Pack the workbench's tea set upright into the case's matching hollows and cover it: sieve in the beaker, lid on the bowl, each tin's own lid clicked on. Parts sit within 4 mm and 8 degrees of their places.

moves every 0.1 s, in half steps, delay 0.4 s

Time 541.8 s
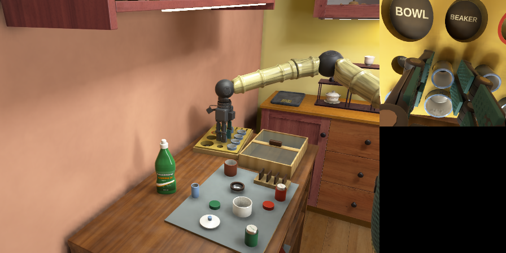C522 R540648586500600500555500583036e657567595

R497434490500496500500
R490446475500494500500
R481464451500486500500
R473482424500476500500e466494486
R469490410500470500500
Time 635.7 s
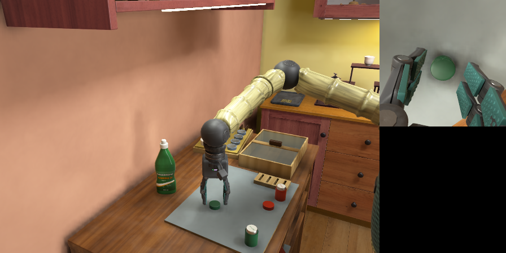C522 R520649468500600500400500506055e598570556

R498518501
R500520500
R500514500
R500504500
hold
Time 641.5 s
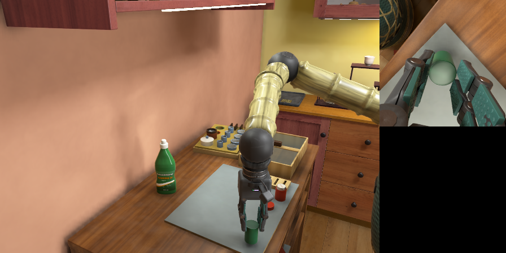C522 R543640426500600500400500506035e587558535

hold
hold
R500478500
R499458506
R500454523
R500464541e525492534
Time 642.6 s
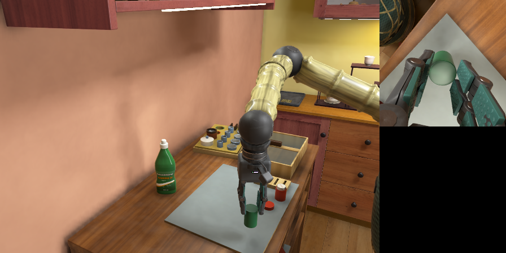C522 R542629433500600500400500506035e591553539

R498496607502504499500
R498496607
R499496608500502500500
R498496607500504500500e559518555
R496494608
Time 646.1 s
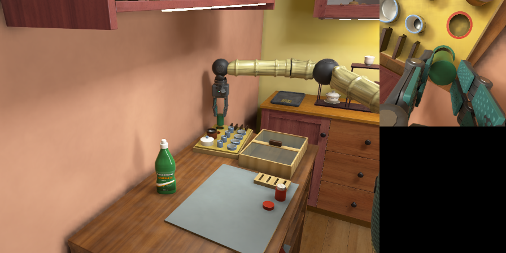C522 R539633628500600499403500523035e655576597

hold
hold
R499498496
hold
hold
R500498500
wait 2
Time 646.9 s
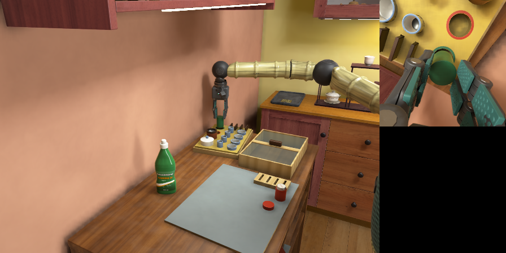C522 R539635628500600500403500523035e655577597

R499502498
R499508498
R499520498
R500528500
R500528500
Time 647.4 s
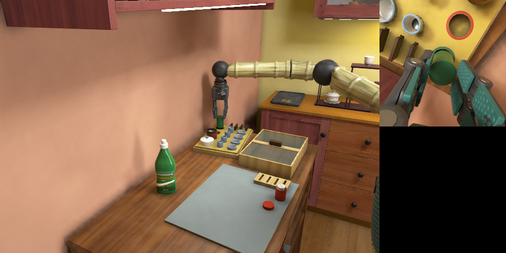C522 R539635628500600500403500523035e655577597

R502522499
R500510497
hold
hold
R499500498500500500511
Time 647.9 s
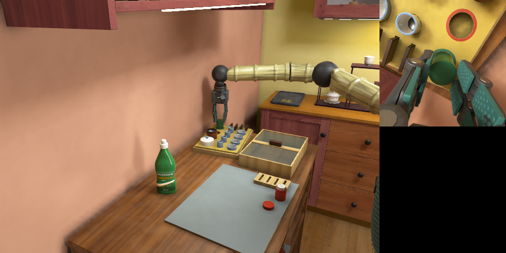C522 R539641628500600500403500523035e655580597

hold
hold
R500500500
R500494500
R500478500
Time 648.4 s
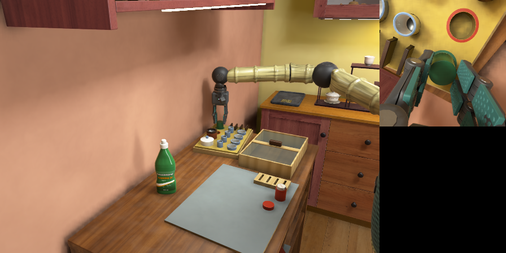C522 R539642628500600500403500523041e655580597

R500458497500500500509
R501440492
R502436483
R506454457e517482502
R512480429e526492507
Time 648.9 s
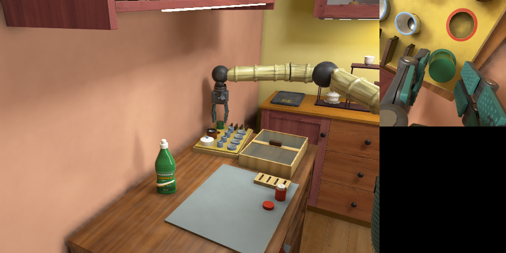C522 R539639628500600500403500523046e655579597

R515496406e529494508
R516498395e526496507
R517500389e522494505
R517502389
R519504388
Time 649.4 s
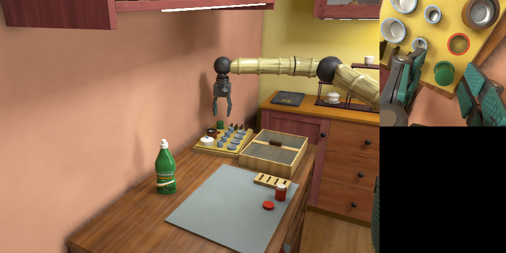C522 R541628616500600500403500523055e659574597

R519502385
R517500387
R517502387
R517504387e489496496
R519502388e482494494
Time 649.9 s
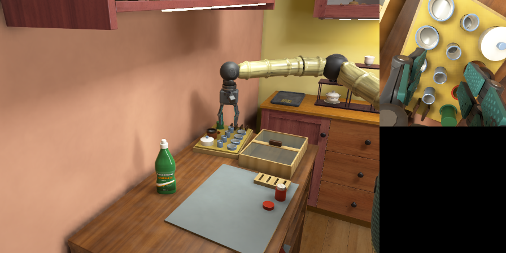C522 R546629586500600501403500523055e665572598

R517502387e479494493
R517502387
R519504388499500498500
R519502388
R517502387
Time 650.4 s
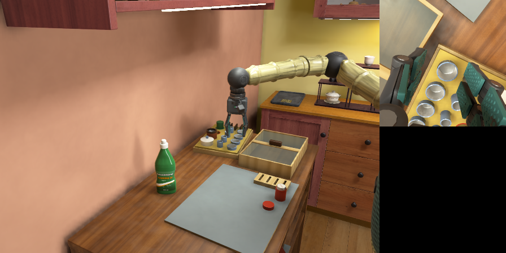C522 R550629556500600501403499523055e663569597

R517502387
R517502389e450492479
R519502388
R517502389
R517502389
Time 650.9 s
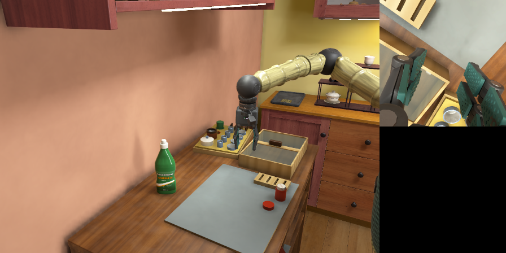C522 R555630525500600501403500523055e654565594

R517502387
R517502389
R517502389e431486452
R518504397e433490451
R513518420e445496459
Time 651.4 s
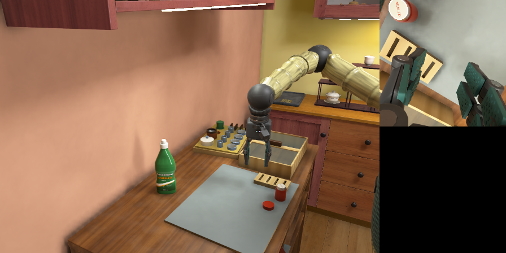C522 R560631494500600501403500523055e639560586

R507528448e460510475
R504536473
R501536492
R499522498
R500506500
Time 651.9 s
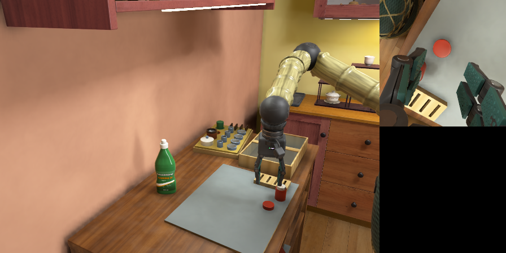C522 R564633470500600501403500523055e621555573

hold
hold
hold
hold
R500500500
hold
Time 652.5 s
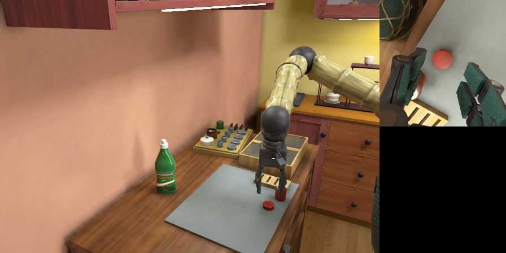C522 R565639466500600500403500523055e617559571

hold
R500522500
R500542500
R500548500
R502546499
R502538499
R500530500
R500516500
hold
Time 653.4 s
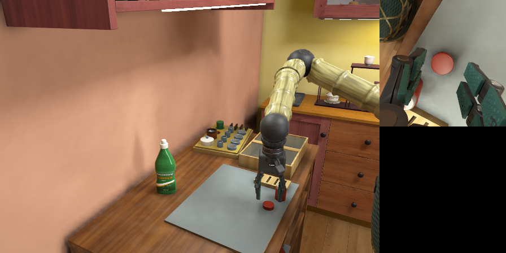C522 R565647466500600500403500523055e616562571

hold
R500500500500500500471
hold
hold
hold
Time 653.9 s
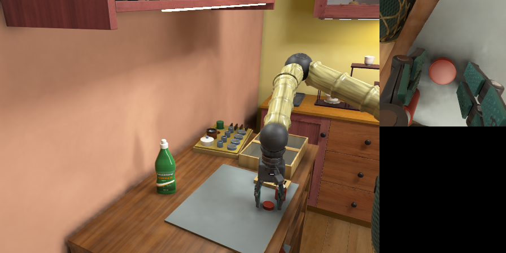C522 R565653466500600500403500523055e614565571

hold
hold
hold
hold
R499482498
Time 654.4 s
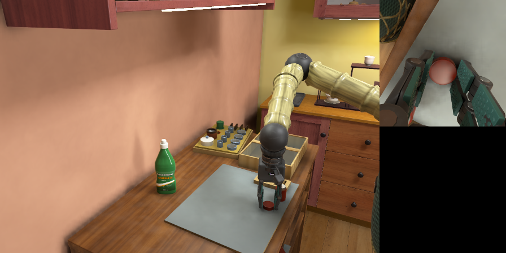C522 R565654466500600500403500523035e614565571

R499462498e507484499
R502444499e514478504
R502436503
R512442511
R526458523
R543466538
R553474545
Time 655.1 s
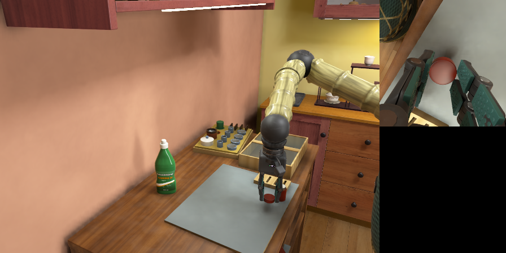C522 R565644466500600500403500523035e616562572

R545488538
R531504526
R516518513e512516511
R505526503
R500518500
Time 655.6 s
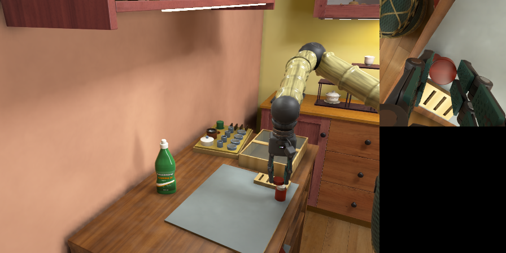C522 R575634475499600499403499523035e629556578

hold
hold
R502500499
hold
hold
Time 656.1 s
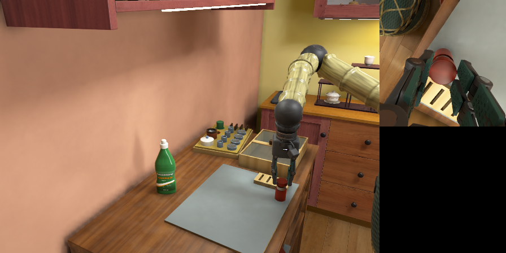C522 R578638478500600500403500523035e633559582

R498504501
R498512501
R498520501
R500522500
R502514499
hold
R500502500
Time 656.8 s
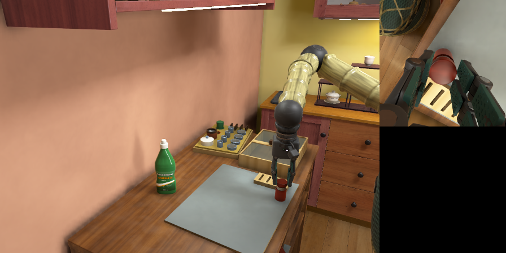C522 R578639478500600500403500523035e633559582

hold
R500504500
R500510500
R500518500
R500526500
R500530500
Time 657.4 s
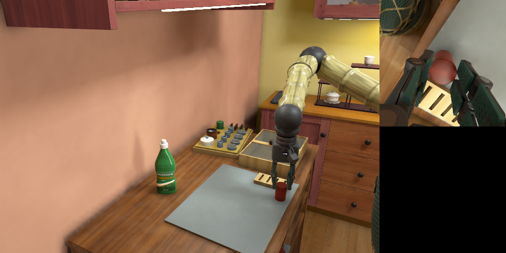C522 R578642478500600500403500523035e632561582

R500536500
R500540500
hold
R497502500500500500500
hold
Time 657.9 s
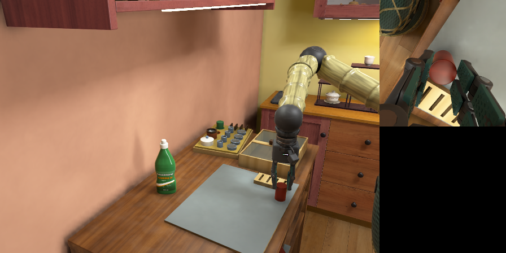C522 R578643478500600500403500523035e632561582

hold
hold
R500502500
hold
R500500500
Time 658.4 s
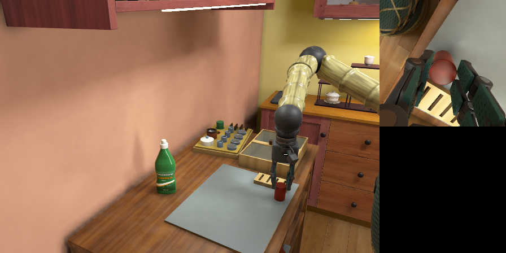C522 R577643478499600500403499523035e632560582

R500496500
R500488500
R499478498
R502482499
hold
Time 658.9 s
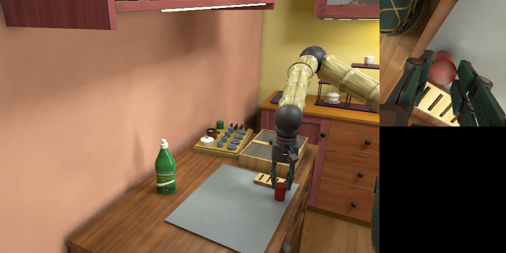C522 R577643478499600499403499523035e632560582

R500498500
hold
hold
R500478500
R498456504
R493452521
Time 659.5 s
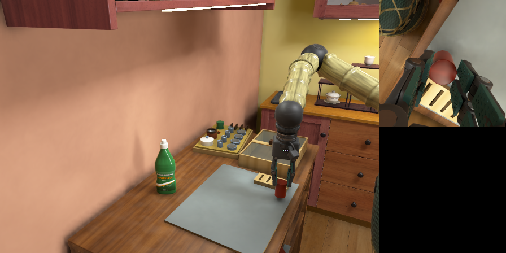C522 R578639478499600500403499523035e633558582

R485460542e536498520
R476474570e549510530
R470486590e557518534
R466488601e559520532
R465488604e555516528
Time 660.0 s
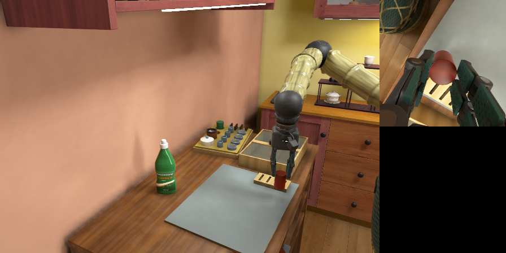C522 R576631481499600500403499523035e637554582

R465490604502500499500e547518524
R466490601
R464492603
R464494603
R465496604
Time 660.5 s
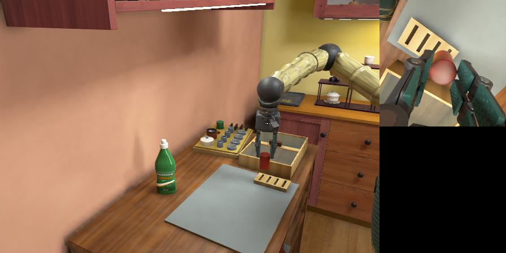C522 R568626507500600499403500523035e652559591

R465498604
R464498603e515518509
R462498604e508518507
R464498605e507514505
R465496604
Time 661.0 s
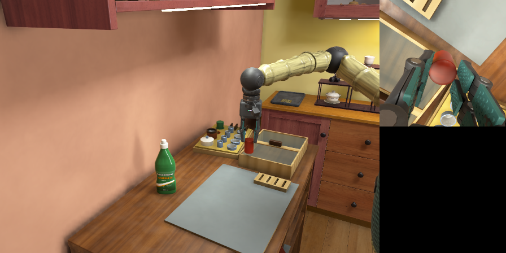C522 R558625536500600499403500523035e662563596

R464498600
R463498601
R462498604
R462496604
R464496603
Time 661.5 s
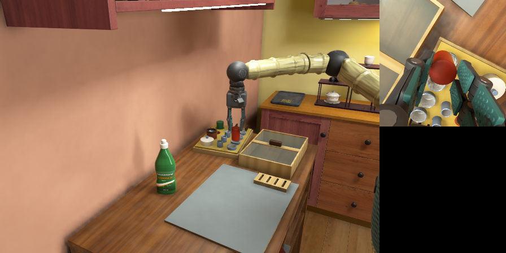C522 R549624565500600499403501523035e665567597

R464498600
R463504598
R467514590e461518493
R475534565503500500500e469526496
R485552540
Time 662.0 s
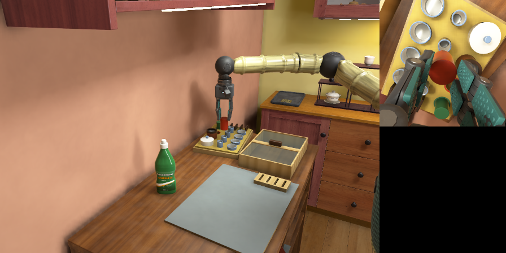C522 R540623594501600499403501523035e660569597

R491550517
R494538502
R498520497
hold
hold
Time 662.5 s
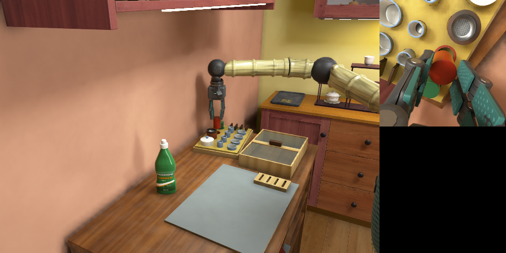C522 R534632613501600500403501523035e652574595

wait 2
R498500497
R498506497
R498518497
R499526498
R500526500
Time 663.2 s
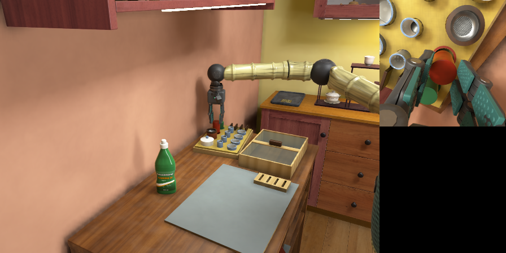C522 R533636613500600500403500523035e651576595

R500520500
R500510497
R500502497
hold
hold
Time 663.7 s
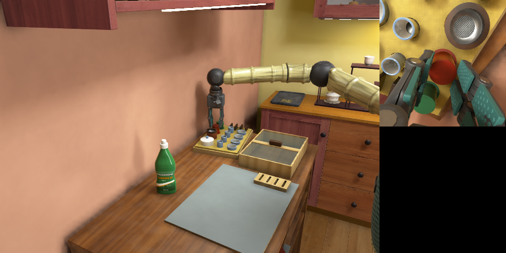C522 R533642613501600500403501523035e651579596

R499502498499500498511
hold
hold
hold
R500486500
R500468500
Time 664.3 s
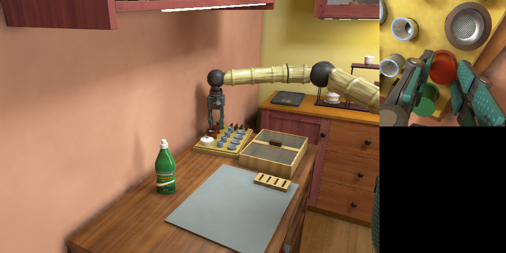C522 R533642613501600500403501523036e651579596

R500450497500500500494
R505434493500502500500
R516440485500508500500
R530460474500516500500
R543482464500526500500
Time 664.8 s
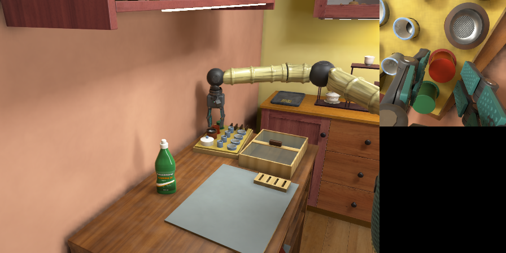C522 R532640613501600500403501523046e651578595

R548492457500534500500
R548496457499536498500e551498513
R545496460499536498500e544500511
R541496462499538498500e540498509
R540496463499538498500
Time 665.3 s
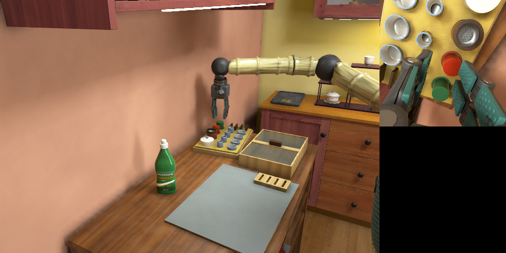C522 R539627608500600500406500535040e658571597

R538498465499538498500
R536498469500536500500
R534498468500536500500
R534498468499536498500
R534498468499536498500
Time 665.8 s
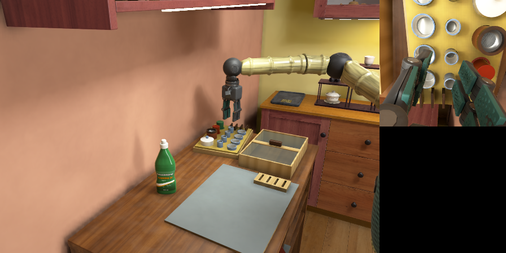C522 R551626597500600500424500565040e670570599

R534496468499538498500
R535496470499538498500
R532498470500536500500
R532496470500536500500
R534496468499536498500e528504503
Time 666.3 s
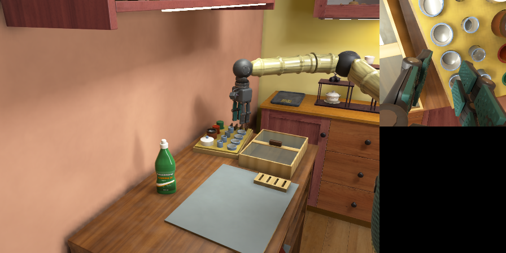C522 R560626588500600500452500588040e680569601

R535498467499536498500
R536498469500536500500
R537496466500538500500
R538496465499538498500
R538498465499536498500
